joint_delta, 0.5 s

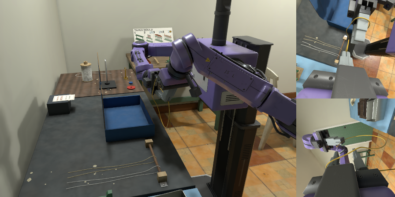R joints 89 24 86 113 3 -14 1, 342 201 289, -19 98 -5, 1 -5 -100, 43. L joints 138 94 72 128 -18 -110 -1, 358 269 300, 11 -51 -86, -98 -20 -1, 1. Torso joints 713. Base. Camera 560 968 626, -18 -89 -42, -98 19 0

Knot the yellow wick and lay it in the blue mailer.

R501499500499500501500500 L509509503569489526544499 B500500500
